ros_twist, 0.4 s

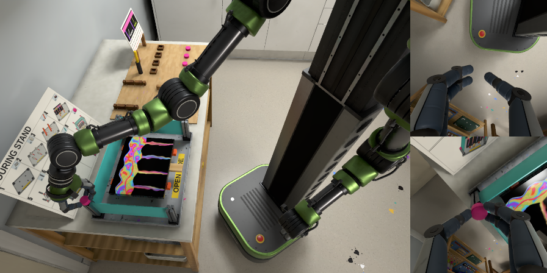R 758 -183 958, -7 -3 -100, -91 -40 7, 19, tips 0 -19 144, 12 17 146, -12 17 146. L 147 223 672, 5 0 -100, -100 0 -5, 20, tips 0 19 145, 12 -18 146, -12 -18 146. Base. Camera 564 298 1748, -28 -50 -82, -86 52 -2

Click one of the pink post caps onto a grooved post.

right_twist: {linear: {x: -0.001, y: 0.000, z: -0.042}, angular: {x: 0.00, y: 0.00, z: 0.00}}
right_gripper: {position: 0.004}
right_thumb: {thumb_x: 0.000, thumb_y: 0.000, thumb_z: 0.000}
right_index: {index_x: 0.000, index_y: 0.000, index_z: 0.000}
right_middle: {middle_x: 0.000, middle_y: 0.000, middle_z: 0.000}
left_twist: {linear: {x: -0.001, y: 0.000, z: 0.000}, angular: {x: 0.00, y: 0.00, z: 0.00}}
left_gripper: {position: 0.020}
left_thumb: {thumb_x: 0.000, thumb_y: 0.000, thumb_z: 0.000}
left_index: {index_x: 0.000, index_y: 0.000, index_z: 0.000}
left_middle: {middle_x: 0.000, middle_y: 0.000, middle_z: 0.000}
cmd_vel: {linear: {x: 0.000, y: 0.000}, angular: {z: 0.000}}
